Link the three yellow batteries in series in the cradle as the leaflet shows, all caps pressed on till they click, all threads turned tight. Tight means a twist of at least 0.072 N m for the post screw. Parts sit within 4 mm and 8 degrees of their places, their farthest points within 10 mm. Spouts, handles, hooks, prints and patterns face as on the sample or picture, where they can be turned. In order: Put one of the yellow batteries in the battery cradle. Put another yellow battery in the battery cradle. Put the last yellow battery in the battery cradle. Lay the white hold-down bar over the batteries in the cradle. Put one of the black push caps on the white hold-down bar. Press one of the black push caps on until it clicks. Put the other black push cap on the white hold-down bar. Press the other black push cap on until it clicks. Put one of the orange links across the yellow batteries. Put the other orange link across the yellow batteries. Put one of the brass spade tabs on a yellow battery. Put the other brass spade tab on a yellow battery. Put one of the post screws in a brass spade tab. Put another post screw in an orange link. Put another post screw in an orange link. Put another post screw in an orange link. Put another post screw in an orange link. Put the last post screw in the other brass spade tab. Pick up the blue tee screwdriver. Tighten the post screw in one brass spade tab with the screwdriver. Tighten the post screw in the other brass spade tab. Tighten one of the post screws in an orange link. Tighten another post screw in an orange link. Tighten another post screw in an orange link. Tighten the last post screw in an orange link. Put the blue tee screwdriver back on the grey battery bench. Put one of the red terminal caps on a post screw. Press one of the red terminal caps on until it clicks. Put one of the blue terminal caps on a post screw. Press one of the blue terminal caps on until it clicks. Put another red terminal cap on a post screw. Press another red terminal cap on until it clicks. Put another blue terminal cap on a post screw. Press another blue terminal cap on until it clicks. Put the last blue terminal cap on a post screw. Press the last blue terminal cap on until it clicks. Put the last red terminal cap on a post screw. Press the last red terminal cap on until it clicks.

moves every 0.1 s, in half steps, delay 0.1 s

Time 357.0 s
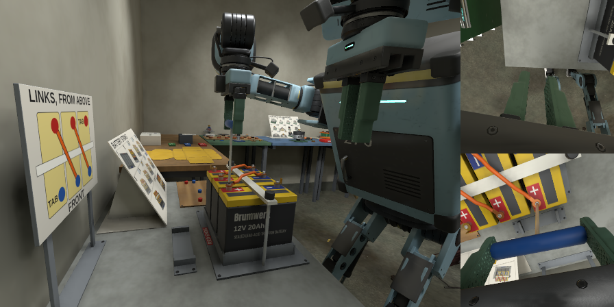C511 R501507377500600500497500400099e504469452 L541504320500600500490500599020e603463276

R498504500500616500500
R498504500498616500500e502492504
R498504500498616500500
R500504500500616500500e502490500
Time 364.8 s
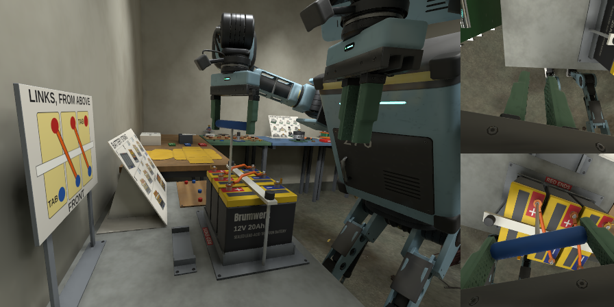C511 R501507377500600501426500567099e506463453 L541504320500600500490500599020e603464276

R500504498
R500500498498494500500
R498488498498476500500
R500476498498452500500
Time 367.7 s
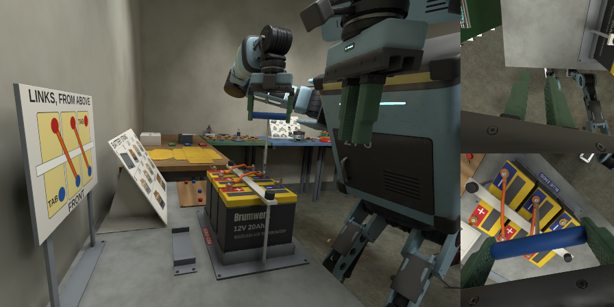C511 R528503408500600499594500465099e506468480 L541505320500600500490500599020e603464276

R500516500
R500514500
R500514500500504500500
R500508500500524500500
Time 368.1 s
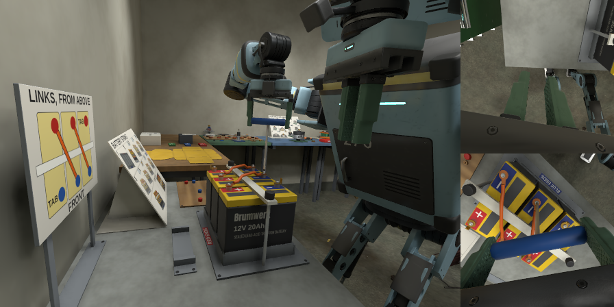C511 R528506408500600500593500464099e506470480 L541505320500600500490500599020e603464276

R500504498500550500500e504486500
R500504498500582500500
R500506498500606500500
R500506498500614500500e505478508
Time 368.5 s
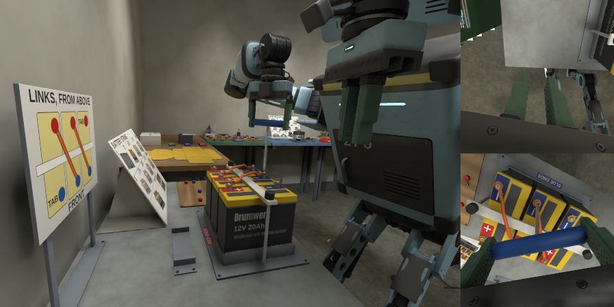C511 R528507408499600500567500426099e507467480 L541505320500600500490500599020e603464276

R500506498500616500500
R500506498498616500500
R500506498498618500500e506486504
R498506498498616498500
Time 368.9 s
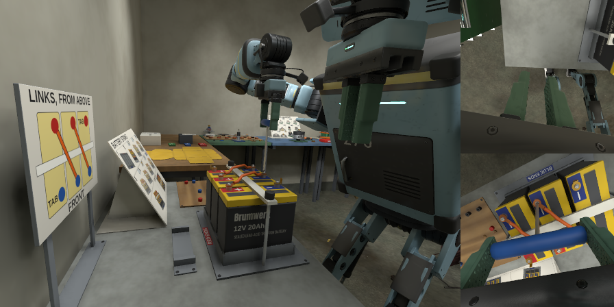C511 R528507408499600500486500401099e508462481 L541505320500600500490500599020e603464276

R498506498498616498500e509478509
R498506498500618500500
R500506498500618500500
R500506500500616500500e508482507
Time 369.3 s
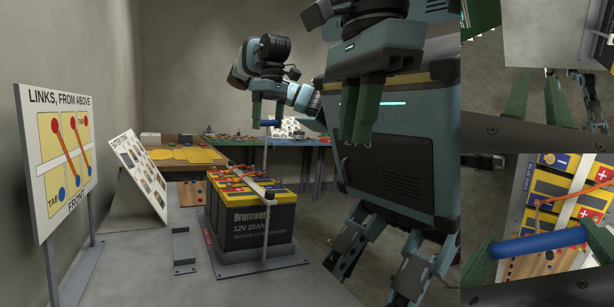C511 R528507407500600501415500447099e510458482 L541504320500600500490500599020e603464276

R498506500498616500500
R498506500498618500500e512476507
R498506500500618500500
R500506500500616500500
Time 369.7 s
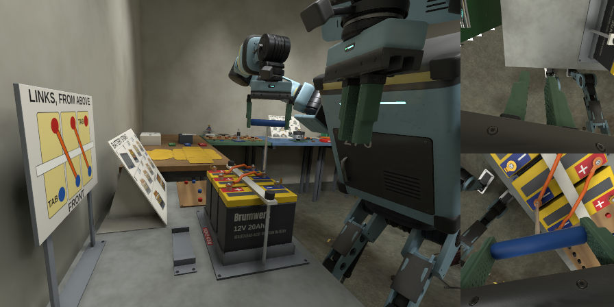C511 R527507408500600500405500532099e512452483 L541504320499600500490500599020e603463276

R500506502500616502500e512478503
R500506502500616500500
R500506502500616500500e514474501
R500506502500616500500
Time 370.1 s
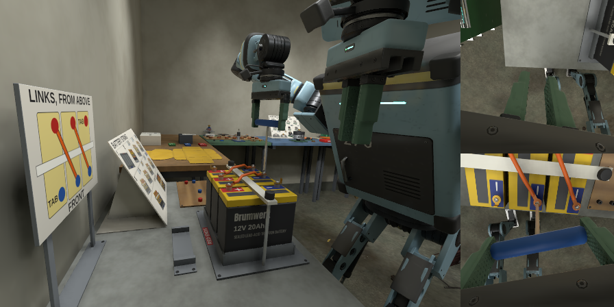C511 R527507408500600500463500593099e515447484 L541505320500600500490500599020e603464276

R500506502502614500500
R500506500502594500500e498502498
R500504500500568500500
R500498502500536500500e496508502
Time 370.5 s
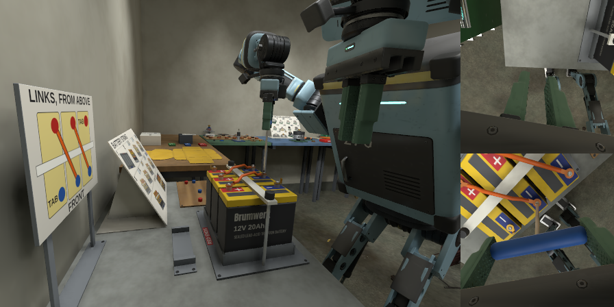C511 R527507408500600500537500593099e516446483 L541505320500600500490500599020e603464276

R500492502500510500500
R500492500500478500500
R500494498500448500500
R498498498500418500500
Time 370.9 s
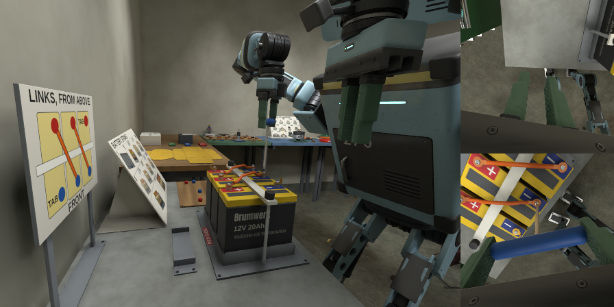C511 R527506408500600500534500594099e514448484 L541504320500600500490500599020e603464276

R498500498500396500500e490520497
R500500500500388500500
R500498500500386500500e490520497
R500500500500386500500
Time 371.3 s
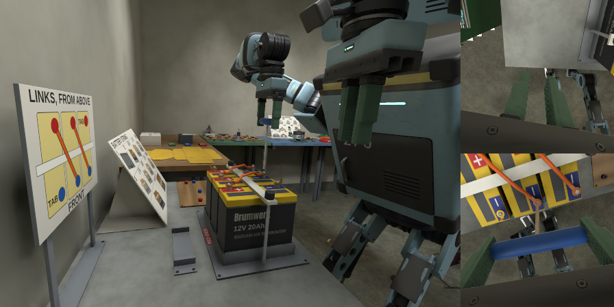C511 R527505408500600500458500591099e512453483 L541505320500600500490500599020e603464276

R500500498500384500500
R500500498500384500500e490522493
R500500498500384500500
R502500500500384500500e492518493
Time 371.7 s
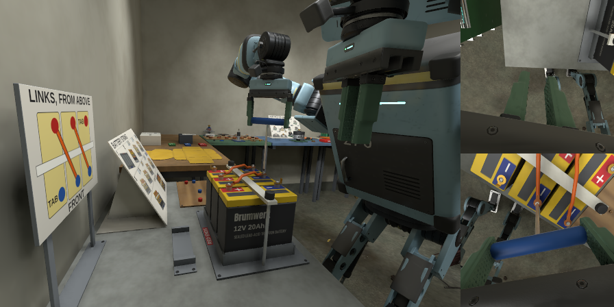C511 R527505407500600500404500527099e510458482 L541505320500600500490500599020e603464276

R502500500500384500500
R502500500500384500500
R502500500500384500500e492522493
R500500500500384500500
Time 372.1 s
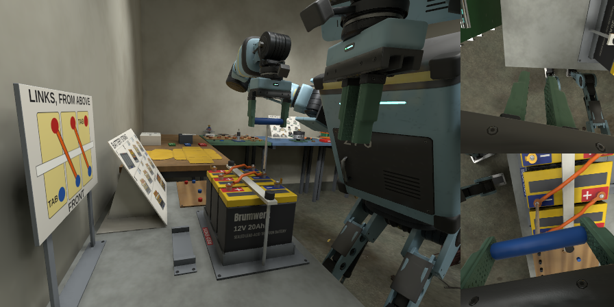C511 R528505408500600500418500443099e508463481 L541505320500600500490500599020e603464276

R500500500500384500500e494516496
R500500500500386500500
R502500500500384502500
R502500500500384500500e492524495
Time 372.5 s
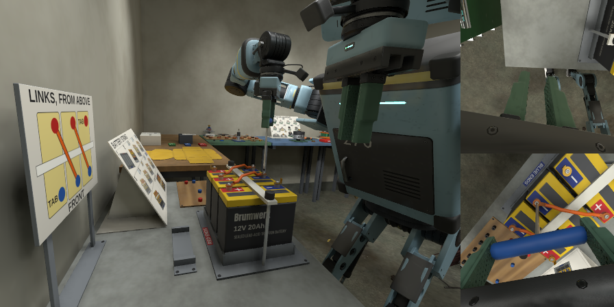C511 R528506408500600500491500400099e506467480 L541504320500600500490500599020e603464276

R500498502500384500500
R500500502500384500500e496516500
R500502502500390500500
R500500500500408500500e502496504 Le500500500
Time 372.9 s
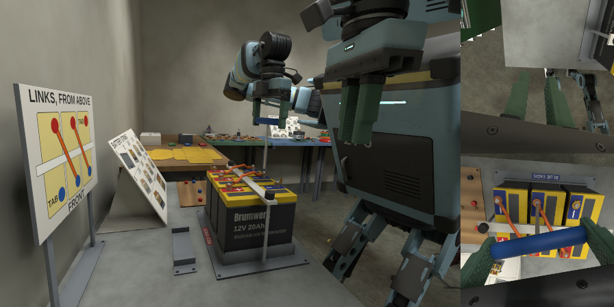C511 R528506408500600500571500430099e505472479 L541505320500600500490500599020e603464276

R500500500500434500500
R500506500500464500500
R500512500500486500500
R500510500
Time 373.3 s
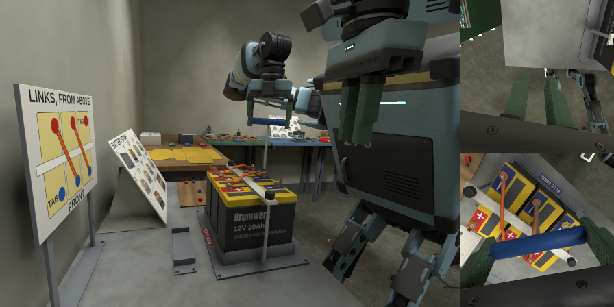C511 R528507408500600500593500464099e505472479 L541505320500600500490500599020e603464276

hold
hold
R500504500500526498500e500494506
R500504500500556498500
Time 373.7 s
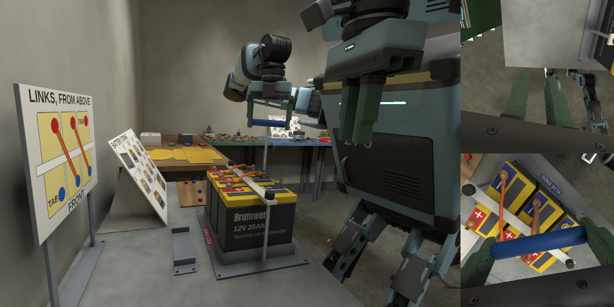C511 R528507408499600500593501463099e506471479 L541505320500600500490500599020e603463276

R500504500500584500500e503486508
R500504498500604500500
R500504498500616500500e506480504
R500504498500618500500
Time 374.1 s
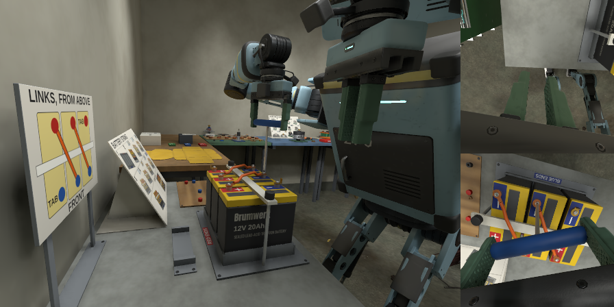C511 R528507408500600500550500413099e507467480 L541505320500600500490500599020e603464276

R500506498500616500500e505480508
R500504498500616500500
R500504498498618500500e507478509
R498504500498616500500
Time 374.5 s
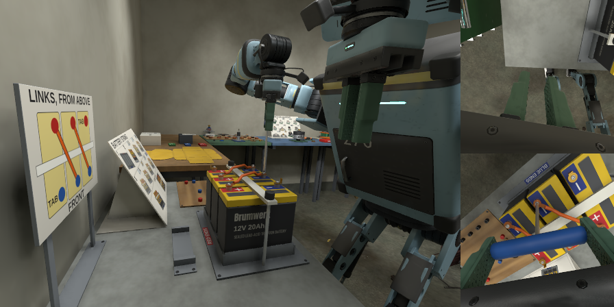C511 R528507408500600501465500406099e508462481 L541504320500600500490500599020e603463276

R498504498500616500500
R498504498500618500500e508478505
R498504500500616500500
R498504500498616500500
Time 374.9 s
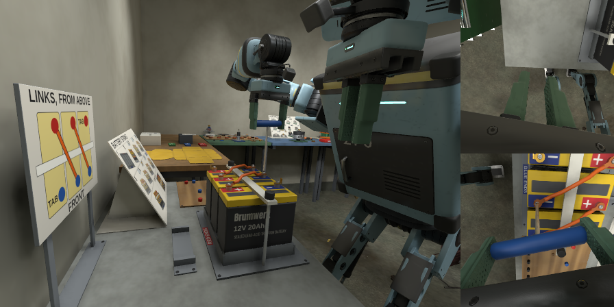C511 R528507407500600501406500467099e510458482 L541505320500600500490500599020e603463276

R498504500500616500500e510478507
R498504500500618500500
R500504500500618502500e512474505
R500504502500618502500
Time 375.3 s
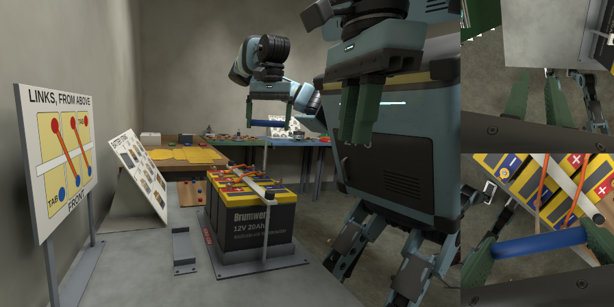C511 R527507408500600500414500551099e512453483 L541505320500600500490500599020e603464276

R500504502500616500500
R498504502500616500500e512478503
R500504502500616500500
R500504502500614500500
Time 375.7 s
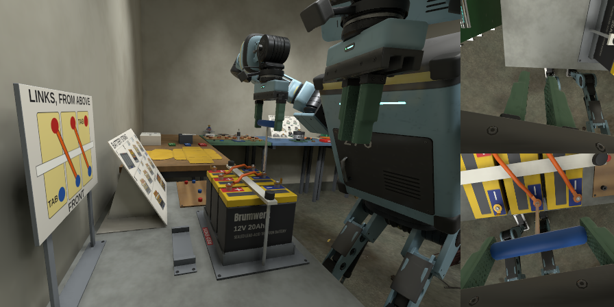C511 R527507408500600500484500599099e514448484 L541505320500600500490500599020e603464276

R500504500500594500500e500500498
R500502500502568500500e490516497
R500496500500538500500
R500492500500510500500
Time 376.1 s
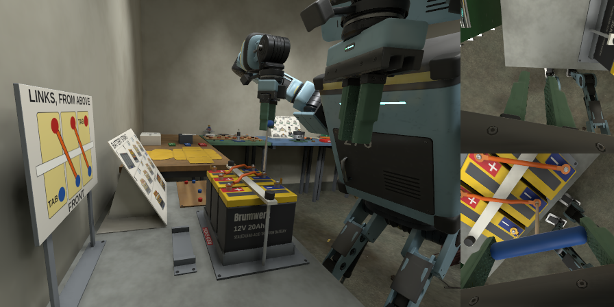C511 R527507408500600500544500590099e514449484 L541505320500600500490500599020e603464276

R500492500500478500500
R500496500500448500500
R498498500500418500500
R498500498500396500500
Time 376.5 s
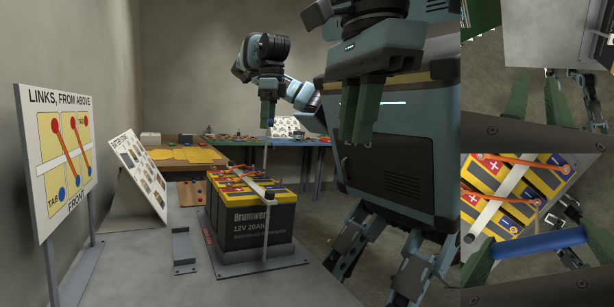C511 R527506408500600500521500598099e513452483 L541504320500600500490500599020e603464276

R500500498500386500500
R500500498500384500500e490520495
R500500500500386500500
R500500500500386500500e494514496
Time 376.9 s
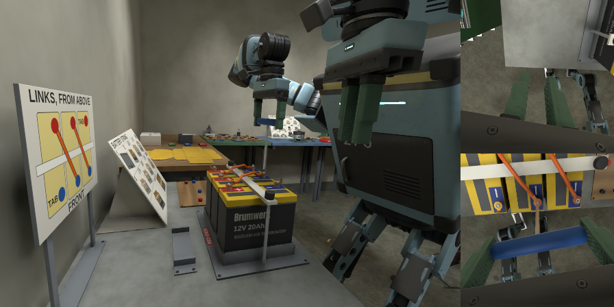C511 R527506408500600500440500580099e510457482 L541504320500600500490500599020e603463276

R500500500500388500500e496510498
R502500498500394500500
R502500498500392500500e492518495
R502500500500386500500
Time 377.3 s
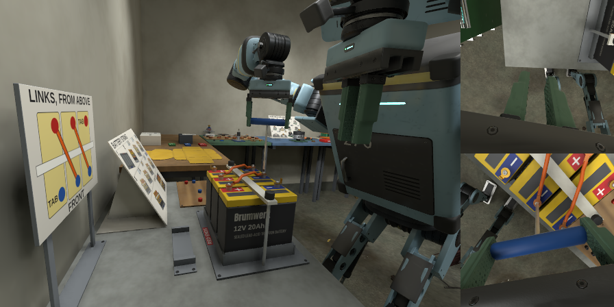C511 R527506407500600500400500509099e509461481 L541505320500600500490500599020e603464276

R500498500500386500500e492520495
R500500500500386500500
R502500500500384500500e494516494
R502500500500384500500
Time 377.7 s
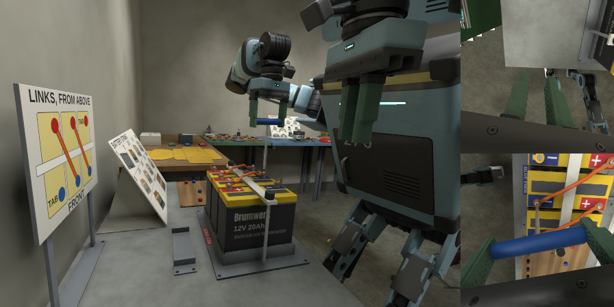C511 R527506408500600500429500430099e507465480 L541504320500600500490500599020e603464276

R502498500500384500500
R500500500500384500500e494518498
R500500500500386500500
R500500502500384500500
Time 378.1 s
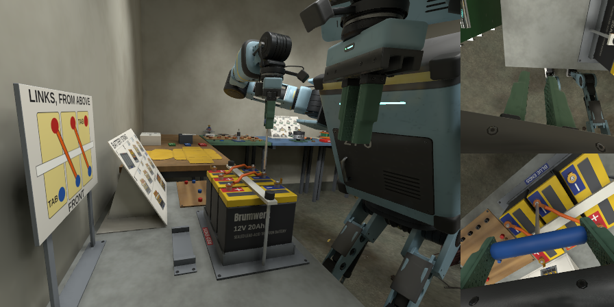C511 R528506408500600500509500400099e506469479 L541504320500600500490500599020e603463276

R500500502500384500500
R500500502498386500500e498514498
R500500500500404500500e500494506
R500500500500426500500e502492506
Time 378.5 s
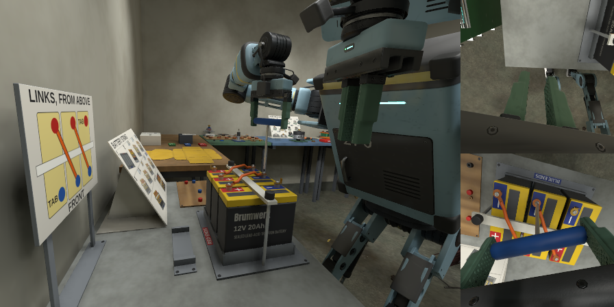C511 R528506408500600500581500441099e505472478 L541505320500600500490500599020e603464276

R500504500500458500500
R500512502
R500508500500498500500
R500504500
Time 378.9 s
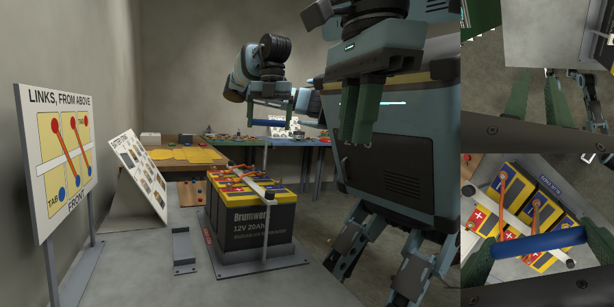C511 R528507408500600500593500464099e505473479 L541505320500600500490500599020e603464276

hold
hold
R500504500500524500500
R500504498500554500500e502488502
R500504498500584500500
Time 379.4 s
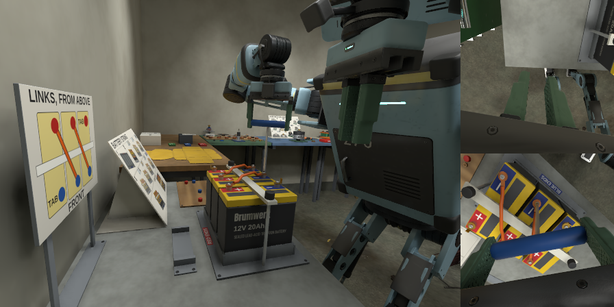C511 R528507408500600500588500453099e506471479 L541505320500600500490500599020e603463276

R500504498500606500500
R500504498498616500500e505482508
R500504498498616500500
R500504498498616500500e508478507
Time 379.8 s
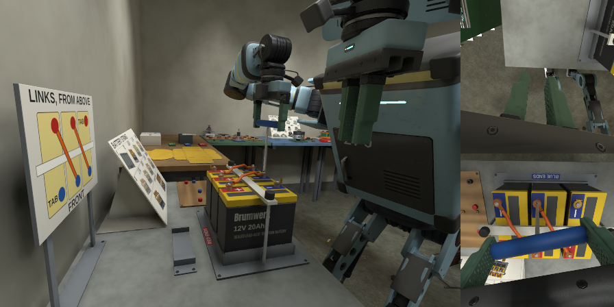C511 R528507408500600500530500405099e506467480 L541505320500600500490500599020e603463276

R500504498500618500500
R498504498500618500500
R498504498498616500500e507478509
R498504500498616500500
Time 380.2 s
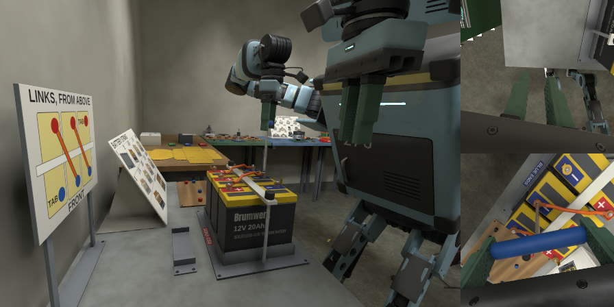C511 R528507408500600501445501416099e508463481 L541504320500600500490500599020e603464276

R498504500500616500500
R498504498500616500500e508480505
R498504500500618500500
R500504500500616502500
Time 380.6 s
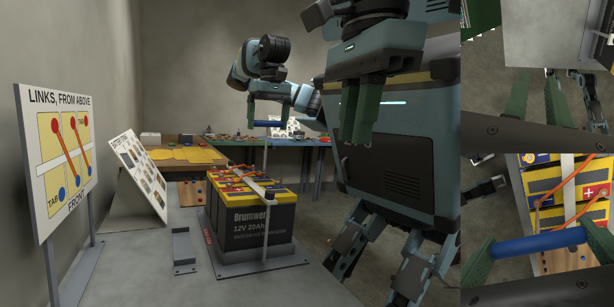C511 R527507407500600500401500488099e510458482 L541505320500600500490500599020e603464276

R500504500500616502500e508480505
R498504500500616500500e512474505
R498504502500616500500
R500504502500618500500
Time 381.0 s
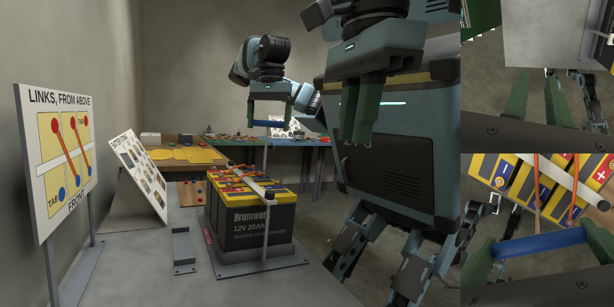C511 R527507408500600500427500568099e512454483 L541505320500600500490500599020e603464276

R500504502500618500500e512476503
R500504502500616500500
R500504502500612500500
R500504500502594500500e500498498
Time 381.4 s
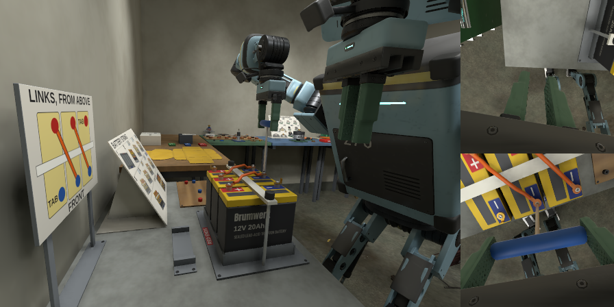C511 R527507408500600500506500600099e514449484 L541504320500600500490500599020e603464276

R500504500502568500500
R500498500500538500500
R500492502500510502500
R500492500500476502500
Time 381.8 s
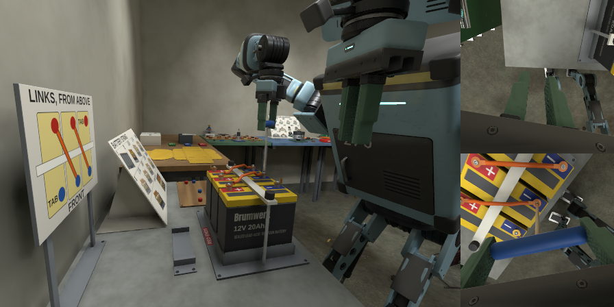C511 R527507408500600500546500589099e514449484 L541505320500600500490500599020e603464276

R500496498500448500500
R500500498500418498500
R500500500500396500500e490520497
R500500500500388500500
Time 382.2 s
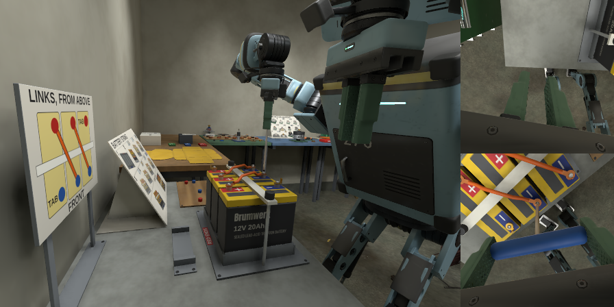C511 R527506408500600500500500600099e512453483 L541505320500600500490500599020e603464276

R500498500500386500500
R500500498500386500500e490522495
R500500498500384500500
R500500498500388500500e494512496
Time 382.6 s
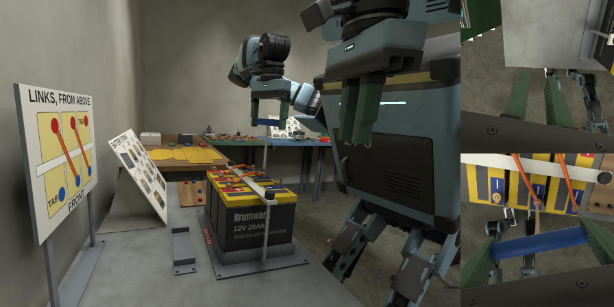C511 R527506408500600500424500565099e510458482 L541505320500600500490500599020e603464276

R500500498500394500500e496506498
R502500500500392500500
R502500500500386500500e492520495
R500500500500384500500
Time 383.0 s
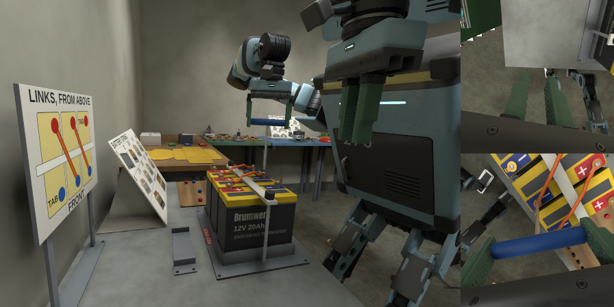C511 R527506407500600500401500487099e509461481 L541504320500600500490500599020e603463276

R500498500500386500500e494516498
R502500500500386500500
R502500500500384500500
R502500500500384500500e492522495
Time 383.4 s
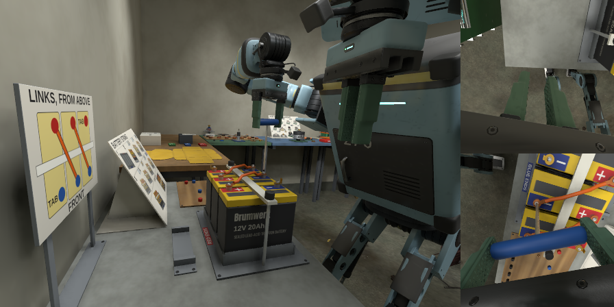C511 R528506407500600500446500416099e507466480 L541505320500600500490500599020e603464276

R500500500500384500500
R500500502500384500500e496516494
R500500502500384500500
R500498500498384500500
